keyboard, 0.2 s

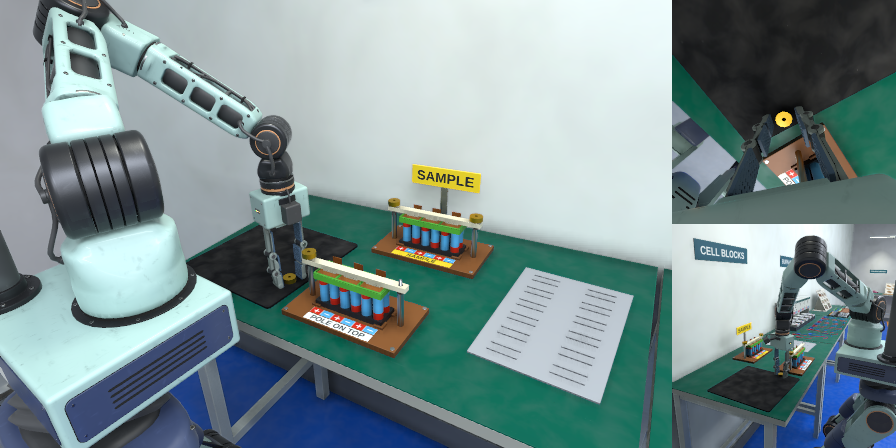R -126 490 800, 1 100 0, 81 -1 59, 41. Base. Camera 1300, -3 44 90, 100 6 0

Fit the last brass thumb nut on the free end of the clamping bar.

> x26
